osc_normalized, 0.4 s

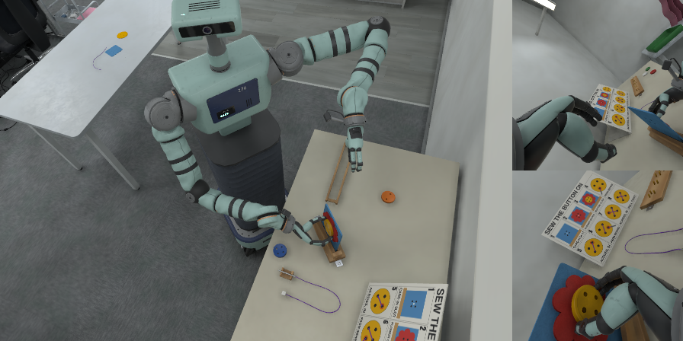R 567 80 122, 17 98 -3, 87 -17 -47, 51, tips 13 4 104, 18 68 105, 4 67 105. L 478 219 294, 38 -18 -91, -82 38 -42, 42, tips 12 -12 104, 18 -67 105, 3 -66 105. Base. Camera 878 -208 1149, -52 15 -84, 45 89 -12

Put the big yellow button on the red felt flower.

[-0.015, -0.056, -0.003, 0.077, -0.016, 0.001, 0.10, 0.000, 0.000, 0.000, 0.000, 0.000, 0.000, 0.000, 0.000, 0.000, 0.002, 0.009, -0.003, 0.000, 0.000, 0.000, -0.05, 0.000, 0.000, 0.000, 0.000, 0.000, 0.000, 0.000, 0.000, 0.000, 0.000, 0.000, 0.000]
